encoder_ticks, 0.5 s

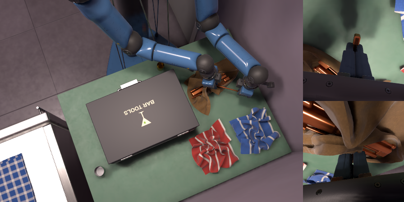R joints -51 18 80 -2 -75 -1, 436 210 39, 27 28 -92, -78 62 -4, 8. L joints 13 13 92 1 -103 -141, 514 309 53, 4 -1 -100, 78 -62 4, 5. Torso joints 687. Base. Camera 674 -210 1339, -21 8 -97, 37 93 0
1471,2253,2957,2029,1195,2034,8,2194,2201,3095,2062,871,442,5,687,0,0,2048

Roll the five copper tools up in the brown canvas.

1456,2237,2972,1992,1218,2124,9,2184,2226,3069,2060,881,386,0,687,0,0,2048
